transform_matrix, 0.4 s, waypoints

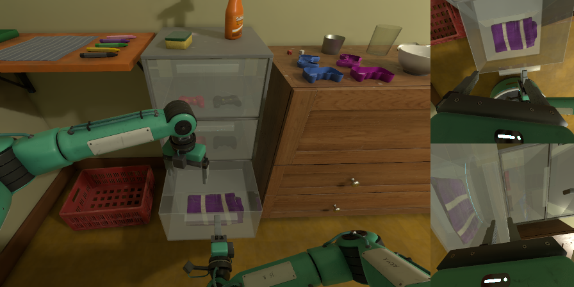R 492 -29 415, 100 -1 0, 0 0 100, 24. L 556 60 585, 0 0 -100, -33 -94 0, 104. Base. Head -3 40. Camera 139 -4 1065, 76 -4 -65, -5 -100 0
right matrix: 0.009 0.003 1.000 0.492 1.000 0.002 -0.009 -0.029 -0.002 1.000 -0.003 0.415; gripper: 0.024
left matrix: 0.942 -0.334 0.005 0.556 -0.334 -0.942 -0.004 0.060 0.006 0.002 -1.000 0.585; gripper: 0.104
base: 0.000 0.000 0.000
head: -0.050 0.701

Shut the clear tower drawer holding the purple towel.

right matrix: 0.008 0.010 1.000 0.492 1.000 0.012 -0.008 -0.030 -0.012 1.000 -0.009 0.414; gripper: 0.017
left matrix: 0.884 -0.467 -0.003 0.498 -0.467 -0.884 0.003 0.138 -0.004 -0.001 -1.000 0.601; gripper: 0.109
head: -0.049 0.702
